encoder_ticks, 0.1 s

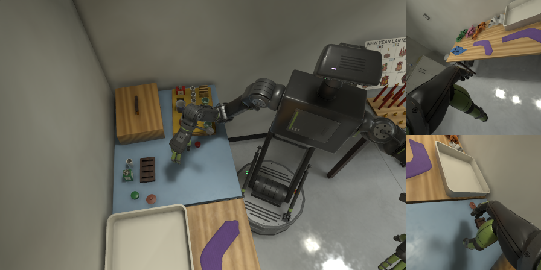R joints -10 29 48 129 44 -100 -3, 313 -465 181, 1 1 -100, 98 -21 1, 62, tips 15 8 124, 23 85 126, 6 85 125, -10 41 66, -21 39 60. L joints 47 69 -16 117 78 -91 17, 435 338 344, -1 1 -100, -96 29 1, 96, tips 15 12 123, 21 -106 124, 4 -106 125, -13 -107 122, -28 -104 102. Torso joints 461. Base. Camera 800 -146 1236, -50 -22 -84, -41 91 0
1937,2380,2594,3520,2551,912,2020,62,15,8,124,23,85,126,6,85,125,-10,41,66,-21,39,60,2580,2830,1866,3376,2933,1013,2246,96,15,12,123,21,-106,124,4,-106,125,-13,-107,122,-28,-104,102,461,0,0,2048

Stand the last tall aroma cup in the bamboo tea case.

1950,2401,2599,3475,2547,924,2011,54,15,13,124,23,84,126,6,83,125,-10,41,65,-21,39,59,2580,2830,1866,3376,2933,1013,2246,96,15,12,123,21,-106,124,4,-106,125,-13,-107,122,-28,-104,102,461,0,0,2048
